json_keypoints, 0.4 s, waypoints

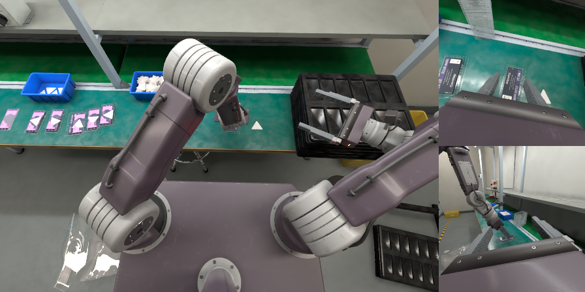R 378 -260 223, 49 86 -11, 85 -45 27, 102. L 477 -37 41, 57 -4 -82, -7 -100 1, 62. Camera 3 -2 755, 43 1 -90, 2 -100 0
{"right": {"points": [319.0, -364.0, 236.1, 326.5, -232.8, 206.7, 430.2, -288.2, 239.8]}, "left": {"points": [408.1, -32.1, 139.1, 473.8, -78.1, 40.9, 479.2, 3.7, 40.4]}}

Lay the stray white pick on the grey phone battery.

{"right": {"points": [354.6, -351.3, 232.3, 348.1, -232.3, 188.5, 426.5, -248.9, 210.6]}, "left": {"points": [387.6, 35.2, 174.9, 459.8, 1.3, 76.4, 451.8, 82.9, 76.6]}}
